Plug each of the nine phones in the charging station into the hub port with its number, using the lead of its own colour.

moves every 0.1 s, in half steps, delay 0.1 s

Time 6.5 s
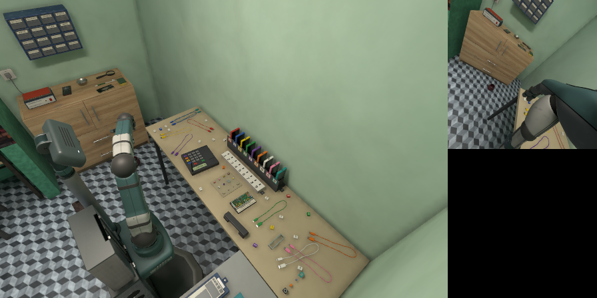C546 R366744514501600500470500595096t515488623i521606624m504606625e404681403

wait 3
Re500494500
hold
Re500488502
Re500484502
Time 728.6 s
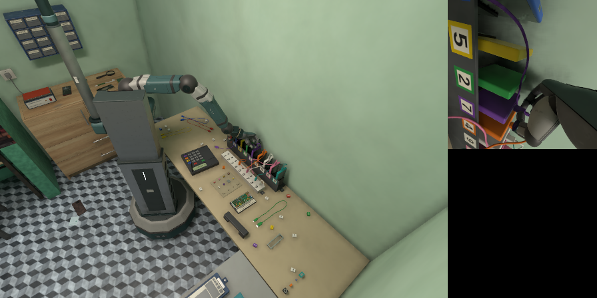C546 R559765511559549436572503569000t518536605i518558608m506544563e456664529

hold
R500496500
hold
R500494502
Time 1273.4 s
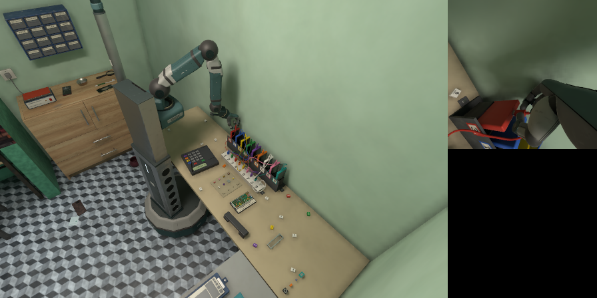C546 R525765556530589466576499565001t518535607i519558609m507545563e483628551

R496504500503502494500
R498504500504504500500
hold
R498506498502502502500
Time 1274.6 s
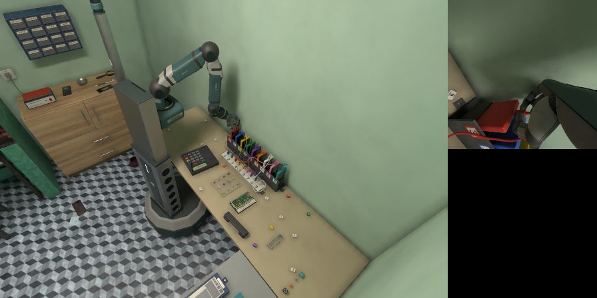C546 R525765556533589468577494564001t517536607i519558609m507545563e484630551

R498506500496496500500
R498506500492492501500
R498506500492492501500
hold
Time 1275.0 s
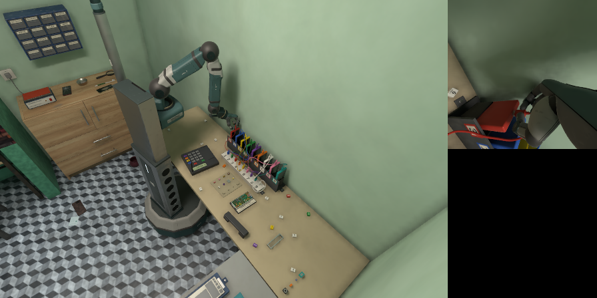C546 R525765556535588466574496567001t517536607i519558609m507545563e484630551

R498508498500502502500
R498508496504506504500
R498508496505508506500
R496508498505506506500
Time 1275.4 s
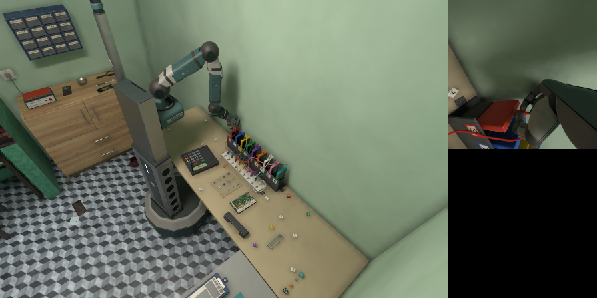C546 R525765556533589467576496565001t517536607i519558609m507545563e484630551

R498506500500500502500
R498506500496496500500
hold
R498508498
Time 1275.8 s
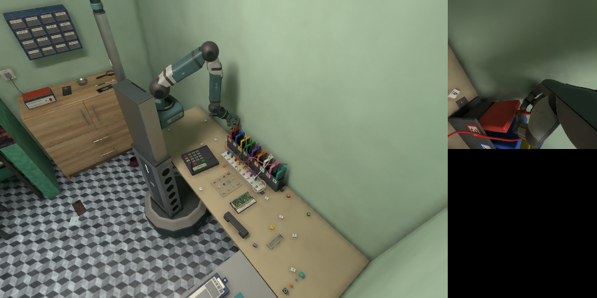C546 R525766556532589467576497565000t517536607i518558609m507545563e484630551

R498508498500500500500
hold
hold
R498508498498498498500
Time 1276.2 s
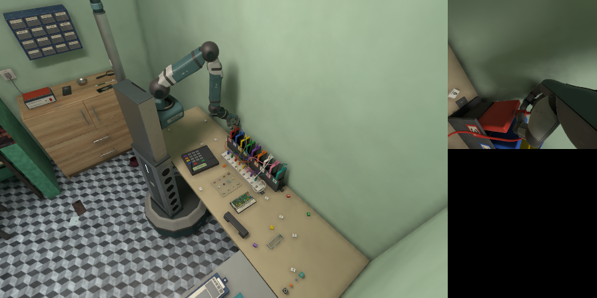C546 R525766556532589467576497565000t517536607i518558609m507545563e484630551

R498508498496496498500
R498508498496496498500
hold
R498510498500502502500
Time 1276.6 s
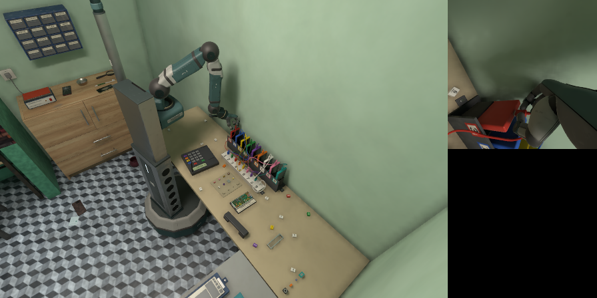C546 R525766556535588466574497567000t517536607i518558609m507545563e484630551

R498510496502504504500
R496510498504504504500
R496512498504504504500
R496512498500500502500
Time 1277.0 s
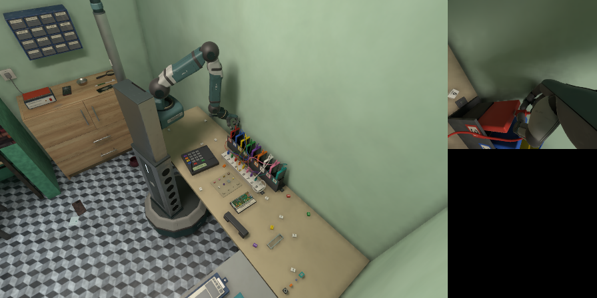C546 R525766556532589467576496565000t516536606i518558609m507545563e484630551

R496512498
R496512498498498500500
hold
hold
